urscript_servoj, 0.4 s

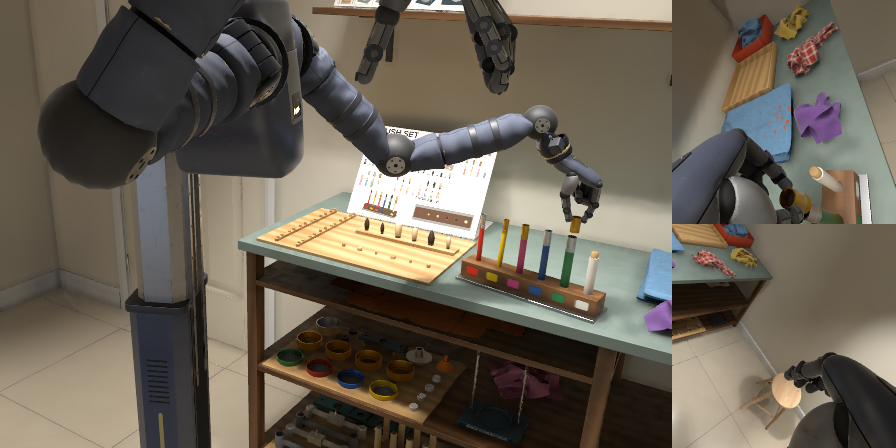R joints -49 80 105 116 98 -107 17, 316 -469 582, 0 0 -100, 100 0 0, 96, tips 15 -12 123, 21 106 124, 4 106 125, -13 107 122, -28 104 102. L joints 42 15 -8 69 17 -73 0, 699 283 218, 0 0 -100, -100 4 0, 7, tips 15 -31 125, 15 -61 126, 6 -44 67, -10 -41 59, -21 -41 53. Torso joints 851. Base. Camera 282 -1073 643, -7 94 -33, 100 9 3
servoj([-0.8525, 1.3912, 1.8239, 2.0332, 1.7083, -1.8665, 0.3039]) # right
rq_move(0) # right
set_thumb([0.015, -0.012, 0.123]) # right
set_index([0.021, 0.106, 0.124]) # right
set_middle([0.004, 0.106, 0.125]) # right
set_ring([-0.013, 0.107, 0.122]) # right
set_little([-0.028, 0.104, 0.102]) # right
servoj([0.7288, 0.2531, -0.1311, 1.2108, 0.2930, -1.2761, -0.0043]) # left
rq_move(237) # left
set_thumb([0.015, -0.031, 0.125]) # left
set_index([0.015, -0.061, 0.126]) # left
set_middle([0.006, -0.044, 0.067]) # left
set_ring([-0.010, -0.041, 0.059]) # left
set_little([-0.021, -0.041, 0.053]) # left
set_torso([0.851])
set_base([0.000, 0.000, 0.0000])

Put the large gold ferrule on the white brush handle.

servoj([-0.8517, 1.3915, 1.8250, 2.0337, 1.7097, -1.8681, 0.3054]) # right
servoj([0.8691, 0.1850, -0.1669, 0.9021, 0.2712, -1.1033, -0.0390]) # left
rq_move(255) # left
set_thumb([0.016, -0.039, 0.123]) # left
set_index([0.016, -0.054, 0.124]) # left
set_ring([-0.010, -0.041, 0.060]) # left
set_little([-0.021, -0.041, 0.054]) # left
set_base([0.000, 0.000, -0.0003])
